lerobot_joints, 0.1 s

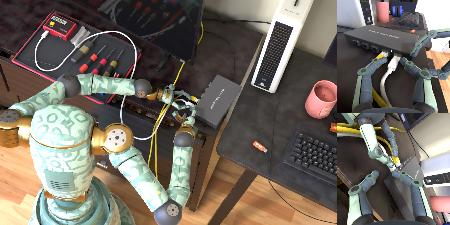R joints 117 144 -112 142 60 -25 46, 287 -392 35, 92 -9 -39, 27 -57 77, 21, tips 0 -30 97, 0 2 95. L joints 82 -23 -91 65 91 -13 69, 323 -381 29, -5 -97 -25, -100 5 0, 20, tips 0 16 97, 0 -15 97. Torso joints 185. Camera -696 -319 1714, 50 0 -87, 10 -99 5
{"right_j1.pos": 117.4, "right_j2.pos": 144.0, "right_j3.pos": -112.3, "right_j4.pos": 141.7, "right_j5.pos": 60.3, "right_j6.pos": -25.4, "right_j7.pos": 45.7, "right_grip.pos": 25, "right_thumb_x.pos": 0.0, "right_thumb_y.pos": -29.8, "right_thumb_z.pos": 96.6, "right_index_x.pos": 0.0, "right_index_y.pos": 2.0, "right_index_z.pos": 94.6, "left_j1.pos": 82.3, "left_j2.pos": -23.2, "left_j3.pos": -91.0, "left_j4.pos": 64.5, "left_j5.pos": 90.9, "left_j6.pos": -13.4, "left_j7.pos": 69.4, "left_grip.pos": 24, "left_thumb_x.pos": 0.0, "left_thumb_y.pos": 15.6, "left_thumb_z.pos": 96.7, "left_index_x.pos": 0.0, "left_index_y.pos": -15.5, "left_index_z.pos": 96.9, "t1.pos": 184.8}

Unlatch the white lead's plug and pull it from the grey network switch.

{"right_j1.pos": 117.4, "right_j2.pos": 144.0, "right_j3.pos": -112.3, "right_j4.pos": 141.7, "right_j5.pos": 60.3, "right_j6.pos": -25.4, "right_j7.pos": 45.7, "right_grip.pos": 25, "right_thumb_x.pos": 0.0, "right_thumb_y.pos": -29.5, "right_thumb_z.pos": 96.3, "right_index_x.pos": 0.0, "right_index_y.pos": 1.9, "right_index_z.pos": 94.6, "left_j1.pos": 79.1, "left_j2.pos": -22.9, "left_j3.pos": -88.5, "left_j4.pos": 63.6, "left_j5.pos": 94.7, "left_j6.pos": -15.5, "left_j7.pos": 60.8, "left_grip.pos": 24, "left_thumb_x.pos": 0.0, "left_thumb_y.pos": 15.7, "left_thumb_z.pos": 96.7, "left_index_x.pos": 0.0, "left_index_y.pos": -15.3, "left_index_z.pos": 97.1, "t1.pos": 184.7}
